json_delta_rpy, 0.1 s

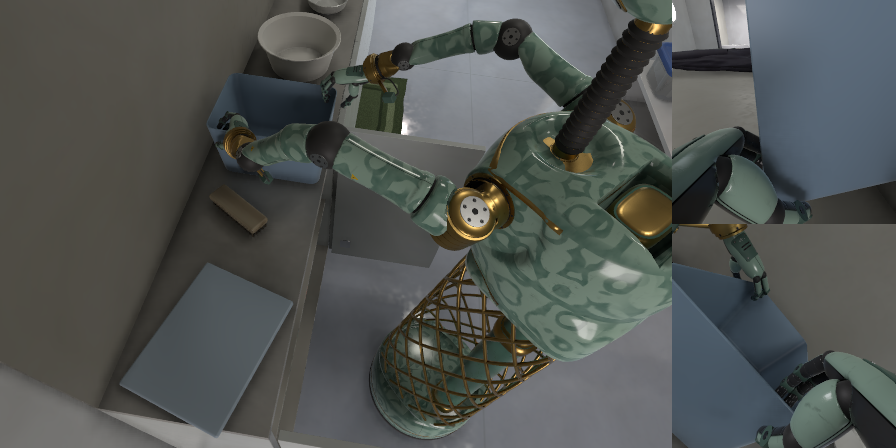R 553 65 501, 23 15 -96, 70 66 27, 29, tips 13 19 104, 18 60 105, 3 60 105. L 609 342 489, 66 35 -66, -65 70 -28, 28, tips 12 -19 105, 18 -60 105, 3 -59 105. Camera -91 581 1198, 42 -36 -83, -59 -80 5

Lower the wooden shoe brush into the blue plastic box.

{"right": {"grip": 0.36}, "left": {"position": {"x": -0.6, "y": -0.4, "z": 0.5}}}
